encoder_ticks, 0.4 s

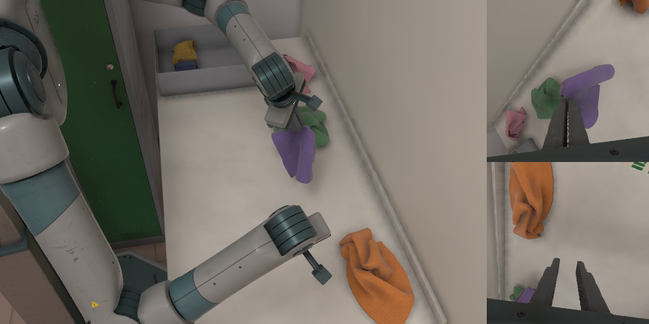R joints 7 29 8 111 52 -99 -86, 532 -353 150, 28 37 -88, -95 -5 -32, 30. L joints 73 0 -92 84 48 -101 40, 641 -60 226, 38 27 -88, -60 -65 -46, 4. Torso joints 937. Base. Camera 258 -855 1029, 20 65 -73, 95 -30 -1
2124,2375,2141,3307,2643,923,1069,30,2876,2042,1005,3005,2599,898,2502,4,937,0,0,2048

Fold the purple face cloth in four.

2124,2375,2141,3307,2644,923,1069,30,2900,2041,940,3024,2554,957,2364,0,937,0,0,2048
